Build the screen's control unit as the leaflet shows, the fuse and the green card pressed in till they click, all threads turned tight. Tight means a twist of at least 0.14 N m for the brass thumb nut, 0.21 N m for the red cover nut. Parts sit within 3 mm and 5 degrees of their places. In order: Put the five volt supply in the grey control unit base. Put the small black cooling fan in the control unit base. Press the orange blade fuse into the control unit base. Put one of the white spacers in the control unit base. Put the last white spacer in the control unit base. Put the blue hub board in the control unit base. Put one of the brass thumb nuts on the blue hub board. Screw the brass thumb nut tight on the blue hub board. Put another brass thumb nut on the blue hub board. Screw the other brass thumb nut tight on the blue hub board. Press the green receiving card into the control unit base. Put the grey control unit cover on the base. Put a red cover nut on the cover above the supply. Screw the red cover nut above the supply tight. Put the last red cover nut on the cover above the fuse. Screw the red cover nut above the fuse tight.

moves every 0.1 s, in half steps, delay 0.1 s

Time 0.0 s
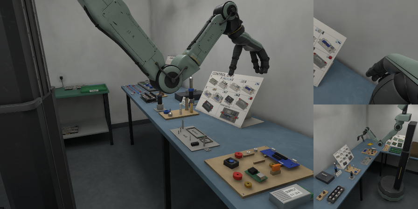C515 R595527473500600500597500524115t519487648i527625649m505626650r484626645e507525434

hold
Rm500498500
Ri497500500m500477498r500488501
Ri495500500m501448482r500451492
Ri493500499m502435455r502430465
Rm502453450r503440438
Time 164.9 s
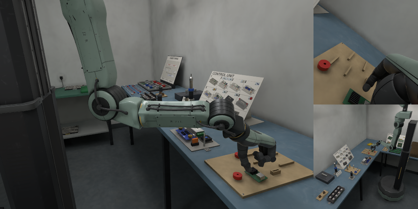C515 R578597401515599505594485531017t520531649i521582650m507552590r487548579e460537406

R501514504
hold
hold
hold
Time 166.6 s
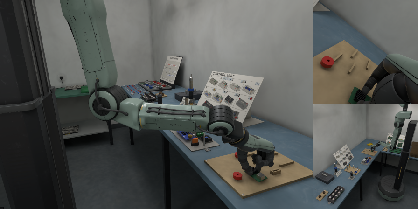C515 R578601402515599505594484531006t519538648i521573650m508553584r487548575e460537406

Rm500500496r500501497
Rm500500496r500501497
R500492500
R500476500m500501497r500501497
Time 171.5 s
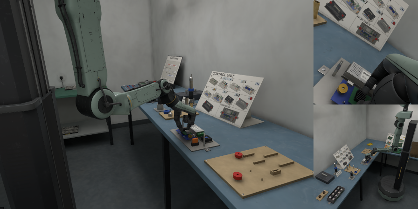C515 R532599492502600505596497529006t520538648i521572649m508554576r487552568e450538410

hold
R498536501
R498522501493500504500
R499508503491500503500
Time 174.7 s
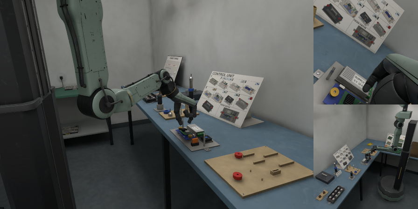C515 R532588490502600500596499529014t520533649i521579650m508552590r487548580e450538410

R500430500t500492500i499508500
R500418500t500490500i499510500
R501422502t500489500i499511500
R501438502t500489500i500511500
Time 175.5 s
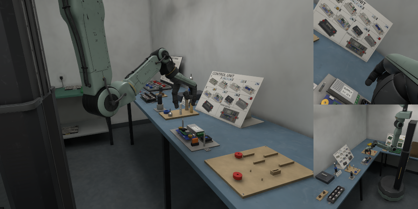C515 R532566490502600500596498529049t519510649i519603650m508552590r487548580e453538414

Rt500489500i500511500
Rt500489500i500511500 B500500501
Rt500489499i500509499 B500500505
Rt500492499i500506499 B500500510
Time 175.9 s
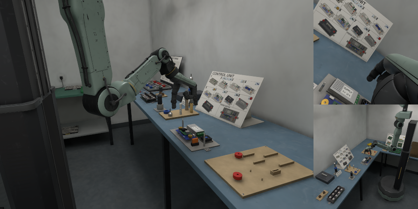C515 R532566490502600500596499529068t519497649i519616650m508552590r487548580e453538414

B500500515
B500500520
B500500524
B500500529
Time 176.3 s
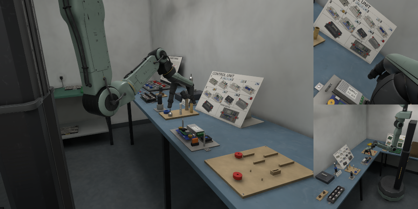C515 R527566495501600500594499534079t519489648i519622649m508552590r487548580e453538415

B500500534
B500500538
R498500501 B500500542
B500500546
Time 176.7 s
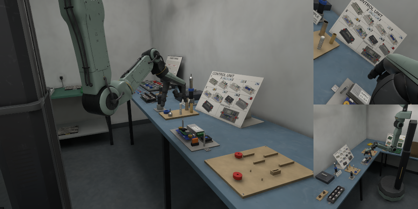C515 R519566504501600500591499542079t519489648i519622649m508552590r487548580e452538417

B500500550
B500500553
B500500557
B500500559
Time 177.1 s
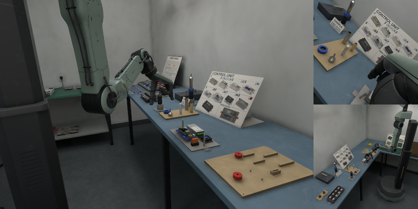C515 R503566516501600500583499555079t519489648i519622649m508552590r487548580e449538420

B500500561
B500500564
R498500501 B500500566
B500500568
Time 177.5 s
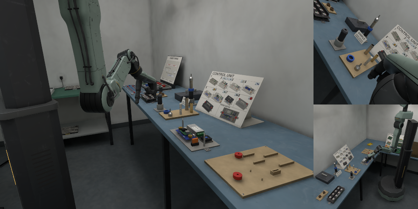C515 R480566528501600501571499570079t519489648i519622649m508552590r487548580e446538423

B500500569
B500500570
B500500570
B500500570
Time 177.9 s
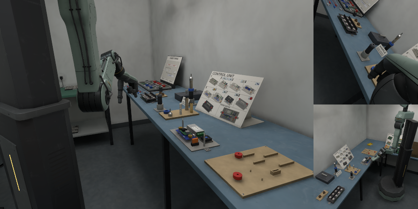C515 R450566536501600501553499585079t519489648i519622649m508552590r487548580e441538427

B500500569
B500500569
B500500569
B500500567
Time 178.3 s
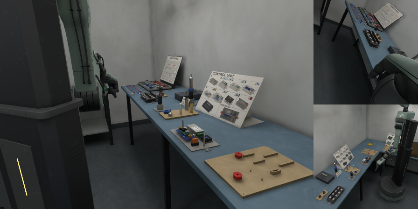C515 R425566537501600501536499593079t519489648i519622649m508552590r487548580e437538428

B500500566
B500500564
B500500561
B500500558
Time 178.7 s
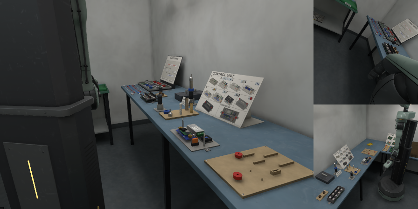C515 R398566534501600501517499599079t519489648i519622649m508552590r487548580e432538429

B500500556
B500500553
R501500502 B500500549
B500500545
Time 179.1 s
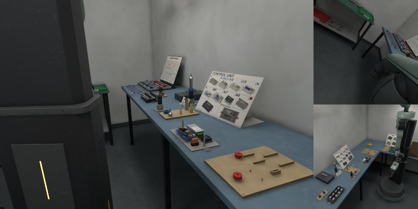C515 R376566526500600501499499600079t519489648i519622649m508552590r487548580e428538429

B500500541
R502500499 B500500537
B500500532
B500500528
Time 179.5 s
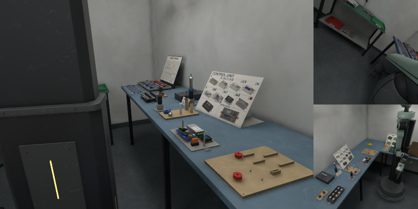C515 R361566518500600502487499599079t519489648i519622649m508552590r487548580e424538429

B500500524
B500500519
B500500513
R503500501 B500500508
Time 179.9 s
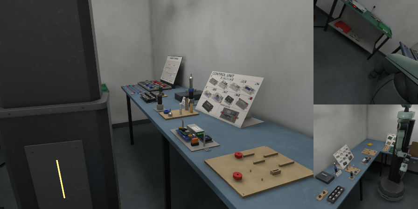C515 R353566513500600502479498598079t519489648i519622649m508552590r487548580e423538428

hold
B503500501
B507500500
R499500503 B513500500
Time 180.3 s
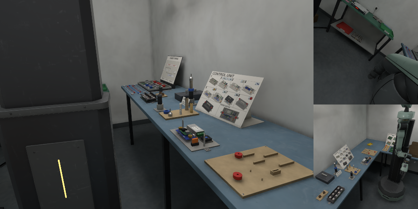C515 R351566512500600502478498597079t519489648i519622649m508552590r487548580e422538428

B518500499
B524500499
B529500499
B534500500
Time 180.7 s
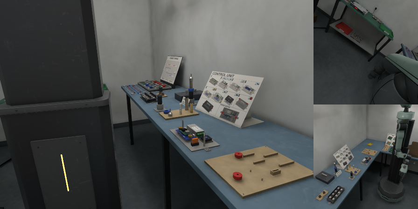C515 R350566521500600502478498598079t519489648i519622649m508552590r487548580e420538439

B538500500
B543500500
B547500499
B551500499
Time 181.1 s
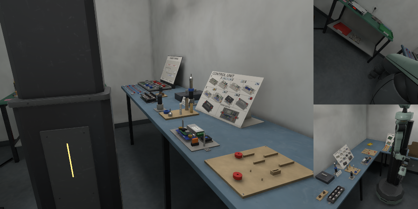C515 R347566536500600502478498598079t519489648i519622649m508552590r487548580e418538452

B554500499
B557500499
B560500499
B562500499
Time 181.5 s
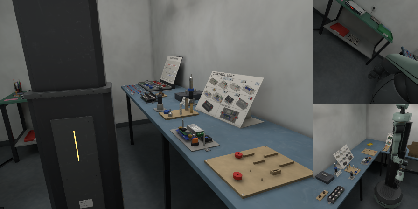C515 R344566560500600502478498598079t519489648i519622649m508552590r487548580e414538475

B563500499
B564500499
B566500499
B566500499
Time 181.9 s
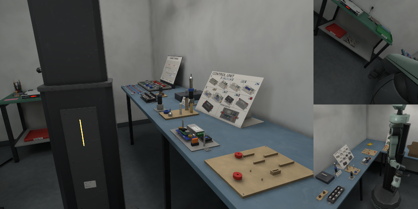C515 R339566587500600502478499598079t519489648i519622649m508552590r487548580e409538503

B565500500
B564500500
B563500499
B562500499
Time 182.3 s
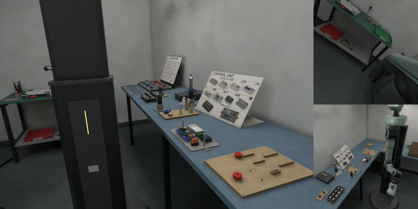C515 R334566616500600501479499598079t519489648i519622649m508552590r487548580e405538531

B559500499
B557500499
B554500499
B551500499
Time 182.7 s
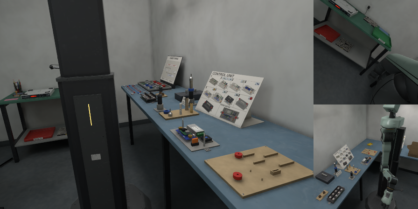C515 R330566642500600501479499598079t519489648i519622649m508552590r487548580e400538557

B547500499
B543500500
B538500500
B534500500
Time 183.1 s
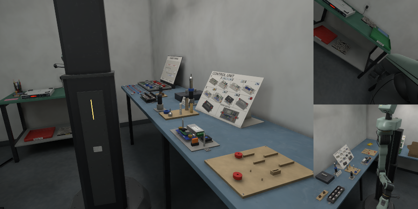C515 R327566665500600501479499598079t519489648i519622649m508552590r487548580e396538582

B529500499
B524500500
B518500500
B512500500
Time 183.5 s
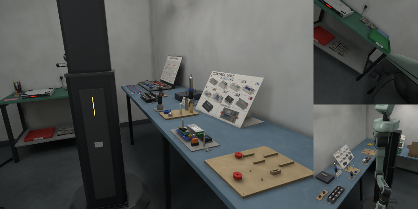C515 R325566676500600501479499598079t519489648i519622649m508552590r487548580e395538591

B507500500
B503500499
B500500493
B499500484
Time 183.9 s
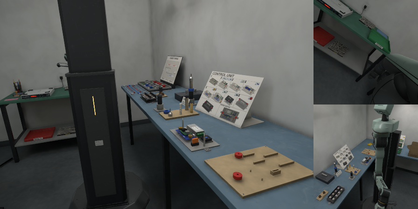C515 R325566680500600501479499598079t519489648i519622649m508552590r487548580e395538595

B500500474
R503500501 B500500465
B500500458
B500500451
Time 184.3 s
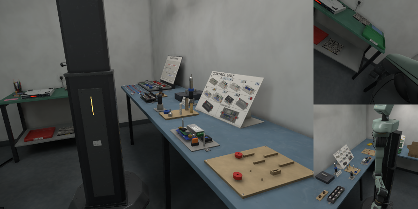C515 R335566686500600502488499599079t519489648i519622649m508552590r487548580e397538595

B500500445
B500500441
B500500437
R503500501 B500500436
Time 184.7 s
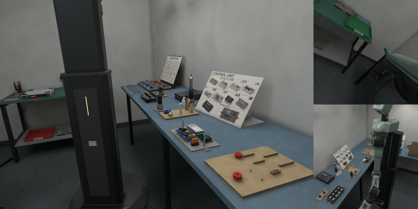C515 R356566696500600501505499600079t519489648i519622649m508552590r487548580e401538595

B500500435
B500500436
B500500439
B500500443
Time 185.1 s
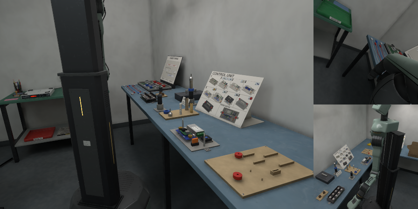C515 R378566702501600501522499597079t519489648i519622649m508552590r487548580e405538595

B500500448
R498500501 B500500454
B500500462
B500500471
